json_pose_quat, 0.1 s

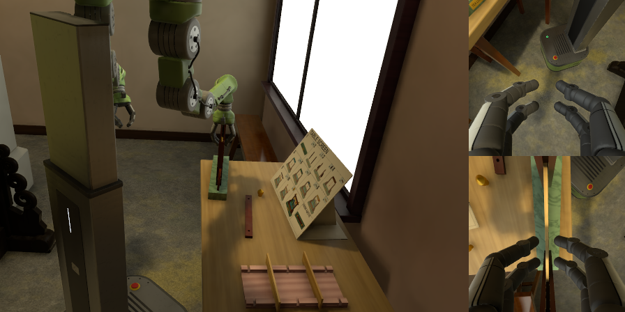R 531 -5 179, 0 -1 -100, -65 76 -1, 21, tips 18 -19 147, 18 19 147, -18 18 147, -18 -18 146. L 352 464 157, -17 -49 -85, -94 34 -1, 24, tips 19 20 146, 18 -20 147, -18 -20 146, -18 20 147. Base. Camera -624 -1000 842, 71 56 -43, 65 -75 8
{"right": {"position": [0.531, -0.005, 0.179], "rotation": [0.002, 0.347, -0.938, 0.006], "gripper": 0.021, "thumb": [0.018, -0.019, 0.147], "index": [0.018, 0.019, 0.147], "middle": [-0.018, 0.018, 0.147], "ring": [-0.018, -0.018, 0.146]}, "left": {"position": [0.352, 0.464, 0.157], "rotation": [0.220, 0.552, -0.789, 0.157], "gripper": 0.024, "thumb": [0.019, 0.020, 0.146], "index": [0.018, -0.020, 0.147], "middle": [-0.018, -0.020, 0.146], "ring": [-0.018, 0.020, 0.147]}, "base": [0.000, 0.000, 0.000]}

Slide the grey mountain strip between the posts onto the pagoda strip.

{"right": {"position": [0.530, -0.005, 0.181], "rotation": [0.004, 0.347, -0.938, 0.006], "middle": [-0.018, 0.019, 0.147], "ring": [-0.018, -0.019, 0.146]}, "left": {"thumb": [0.019, 0.019, 0.147], "middle": [-0.018, -0.019, 0.146]}}
